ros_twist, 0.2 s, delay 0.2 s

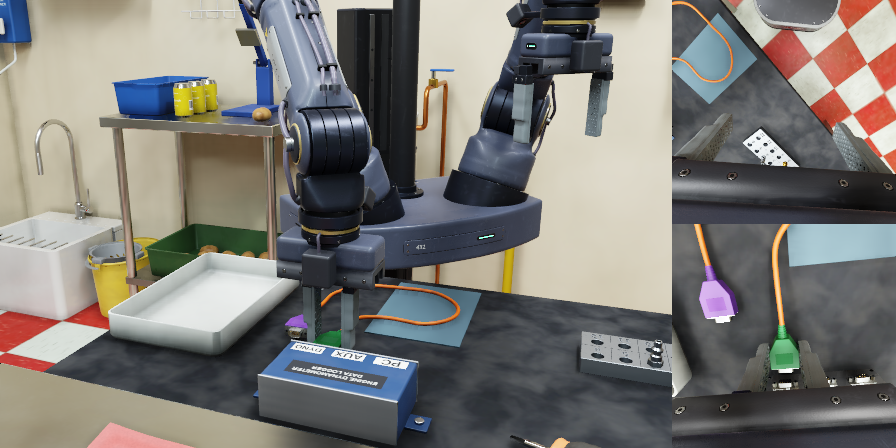R 481 -385 31, 0 0 -100, 71 71 0, 30. L 444 -43 239, 0 0 -100, 0 100 0, 110. Camera 1095 -656 370, -87 39 -29, 41 91 0

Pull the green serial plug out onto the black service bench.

right_twist: {linear: {x: 0.065, y: 0.075, z: -0.034}, angular: {x: 0.00, y: 0.00, z: 0.00}}
right_gripper: {position: 0.000}
left_twist: {linear: {x: 0.000, y: 0.002, z: 0.000}, angular: {x: 0.00, y: 0.00, z: 0.00}}
left_gripper: {position: 0.110}
